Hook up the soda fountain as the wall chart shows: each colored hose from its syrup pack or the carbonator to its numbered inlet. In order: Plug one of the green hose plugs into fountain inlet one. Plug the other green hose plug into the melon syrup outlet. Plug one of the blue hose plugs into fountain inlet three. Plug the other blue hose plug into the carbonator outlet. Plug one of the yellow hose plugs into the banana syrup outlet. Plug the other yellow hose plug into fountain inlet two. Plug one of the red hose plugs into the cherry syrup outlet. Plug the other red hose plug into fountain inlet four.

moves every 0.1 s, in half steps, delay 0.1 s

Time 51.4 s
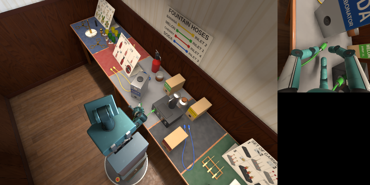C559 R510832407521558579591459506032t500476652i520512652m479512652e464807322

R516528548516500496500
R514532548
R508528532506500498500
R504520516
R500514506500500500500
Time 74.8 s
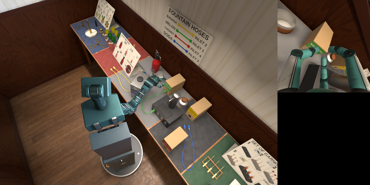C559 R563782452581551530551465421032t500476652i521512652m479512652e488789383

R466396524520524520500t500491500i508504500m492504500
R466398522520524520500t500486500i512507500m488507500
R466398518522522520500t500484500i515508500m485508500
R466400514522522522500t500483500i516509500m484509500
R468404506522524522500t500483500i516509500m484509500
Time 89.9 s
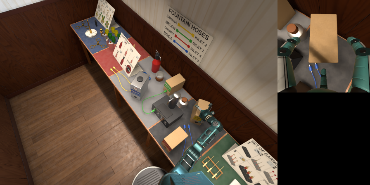C559 R644795375522583552564528429142t500421652i568539653m431540653e596770289

hold
R494480490500496496500t500503501i499499500m502499500
R488462480500490492500t500508501i494496500m507496500
R484460476502482484500t500511500i491495500m510494500
R482468478502476480500t500509500i491495500m509495500
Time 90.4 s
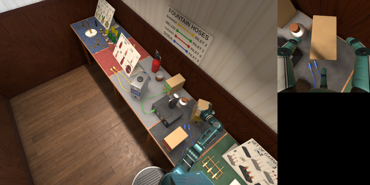C559 R643790372523582553569525432131t500426653i564537653m436537653e596771289

R480478482500474476500t500506500i491495500m509495500
R480486484500476474500t500504500i491495500m510494500
R480496486500476474500t500505500i491495500m510494500
R480502486500474474500t500507500i491495500m510494500
R480506486500474474500t500508500i491495500m510494500
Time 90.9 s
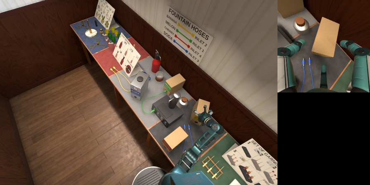C559 R638786368528575559586507450102t500437653i550529653m451528653e594775286

R480512486500474476500t500508500i490494500m510494500
R478516486500474476500t500508500i490494500m510494500
R478522484500472476500t500508500i490494500m511494500
R478528484500470478500t500509500i489494500m511494500
R480532484500470480500t500512500i489493500m511494500
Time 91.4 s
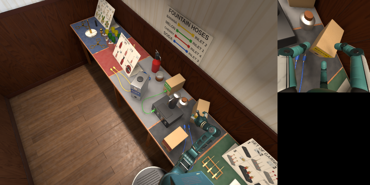C559 R633789365529569566595488470073t500449653i537522653m465520653e590781283

R482540484500470482500t500512500i488493500m511494500
R484546484500470482500t500513499i494497499m505497499
R486558484500468484500t500513499i494497499m504497499
R488564484502466486500t500512500m502499500
R490576486504466488500t500507498i488493496m512493496
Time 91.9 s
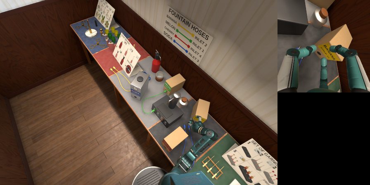C559 R627802360519564574596471500039t500470652i523513652m478513652e587786278

R492586488506466488500t500501500i499499500m501499500
R496596492506468488500t500503499i497498499m503498499
R498598498508470488500t500515494i486492492m514492492
R498582506506480492500t500500501i503502501m497502501
R500560510502490496500t500496502
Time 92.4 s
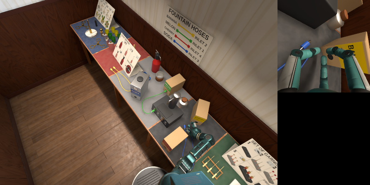C559 R625826358503558582588460525012t500483649i511506648m489506648e587788275

R500532508
R500512502t500498501
R500502500500500500500
hold
hold
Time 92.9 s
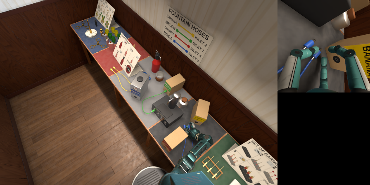C559 R625832360501557582587459527032t500475652i521512652m480512652e588786276

hold
R498512496500502500500
R496524494500506500500
R496530492
R498528496
R500522498
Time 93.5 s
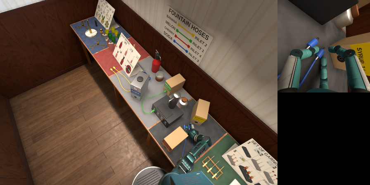C559 R625836359504557582588459525032t500476652i521512652m479512652e587787275

R502514502
hold
Rt500501501i498499501m501499501
Rt500503501i496498501m503498501
Rt500503501
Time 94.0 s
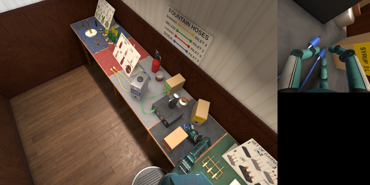C559 R625838359503557582588459525028t500479652i521512653m481511652e588787276

Rt500504498i491495496m507496497
Rt500516492i477487486m521488487
Rt500525486i469482477m531482477
Rt500523488i478487484m528484480
Rt500521489i481489486m527485482
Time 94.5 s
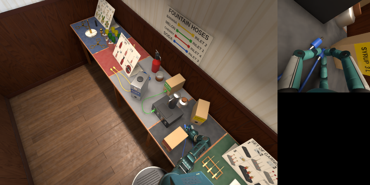C559 R625838359504557582588459525011t500484651i508504647m485508651e588787276

Rt500519490i484491489m525486484
R500502500t500517491i486492490m523487485
R498492500t500516492i487493492m521488487
R498478500t500515493i489494493m520489488
R500464500t500512495i493496496m516491491
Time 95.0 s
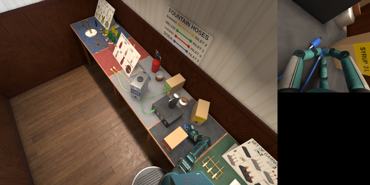C559 R625837359504557582588459525011t500483651i506504647m485509651e587787276

R500454500t500508496i498499499m512493494
R500454498t500507497i499499500m510494495
R500472500t500506498i500500501m509495496
Rt500505498i501501501m508495496
Rt500505498i502501501m507496497
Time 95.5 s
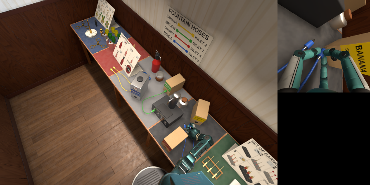C559 R625828359504558582588459525012t500482652i507504648m485509652e587788275

R500500500t500504499i503502502m505497498
Rt500502499i504502502m503498499
Ri504502502
hold
hold
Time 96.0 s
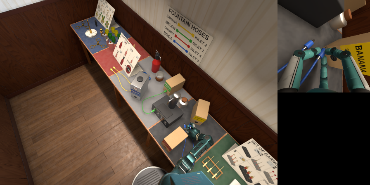C559 R625828359504557582588459525017t500482652i511506650m484509652e587788275

R500472500t500504498i500500499m505497497
R500440500502502498500t500507497i495497497m509495495
R500410498508508492500t500510495i492495495m513493493
R498396496512512490500t500512494i490494494m515491491
R498388496514514486500t500516492i489493493m519489488
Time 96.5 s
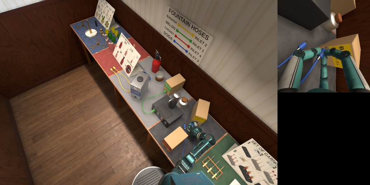C559 R626814359509554583587455520013t500482651i508505648m485509652e586789274

R500386496518516484500t500519490i487492491m523486484
R500388496520516486500t500521488i485491489m526484481
R502388498520518486500t500523486i483490487m529483478
R504386500518518486500t500522487i485491489m527483480
R504386500518516486500t500519490i489493493m524485484
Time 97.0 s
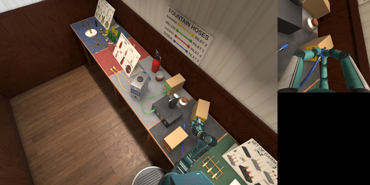C559 R626784358528539588582442499010t500484651i505503647m485508651e583791273

R504388500518516486500t500517491i491495494m522486485
R502388502518516488500m522486485
R502388502518514490500i491495495m522486486
R504386502518512490500m521486486
R506388504518512492500i492495495m521485485
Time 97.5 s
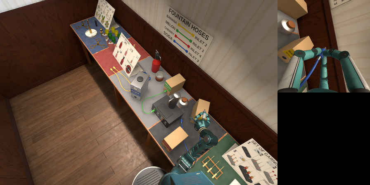C559 R628754358544521587574436478010t500483651i505503647m485509651e587786279

R506388504518510492500m521485485
R506388504518510494500i493496496m521485486
R506386504518510494500t500516492m520485486
R506386506518508494500m520485486
R506386506516506494500m520485486
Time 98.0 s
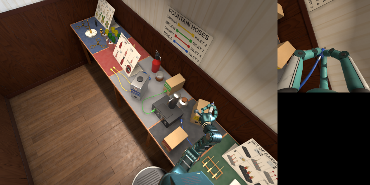C559 R630723359553504585567436461010t500483651i505503647m485509651e594773288

R508388506516506496500i494496497m519485487
R508388504516506496500i494497497m519485487
R508388504516504496500t499516492i495497497m519485487
R508386506516504496500t499516492m518485487
R508386506516504496500t499515492m518485487
